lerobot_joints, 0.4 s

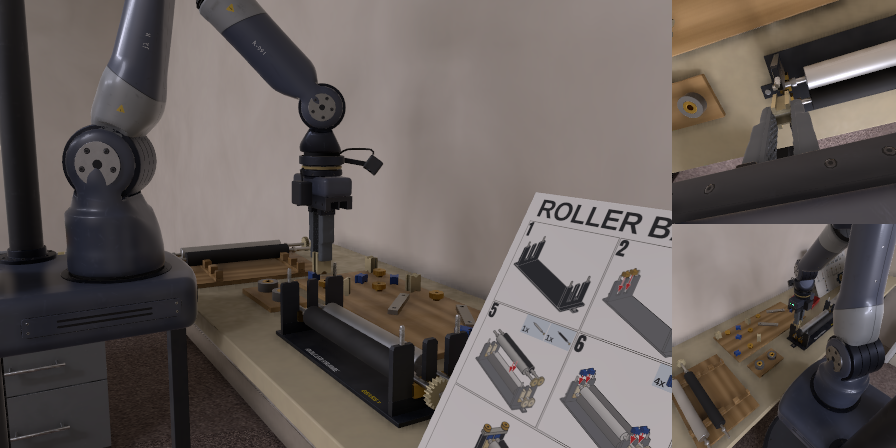R joints 28 23 114 0 44 -28, 343 -152 131, -1 0 -100, 0 -100 0, 16. Torso joints 496. Base. Camera -94 -979 337, 48 86 -17, 87 -49 0
{"j1.pos": 28.0, "j2.pos": 22.7, "j3.pos": 113.9, "j4.pos": -0.4, "j5.pos": 43.6, "j6.pos": -28.0, "grip.pos": 15, "t1.pos": 496.5, "forward.pos": 0.0, "left.pos": 0.0, "turn_left.pos": 0.0}

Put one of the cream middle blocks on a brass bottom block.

{"j1.pos": 28.3, "j2.pos": 24.2, "j3.pos": 114.2, "j4.pos": 0.3, "j5.pos": 42.0, "j6.pos": -28.7, "grip.pos": 8, "t1.pos": 496.5, "forward.pos": 0.0, "left.pos": 0.1, "turn_left.pos": 0.0}
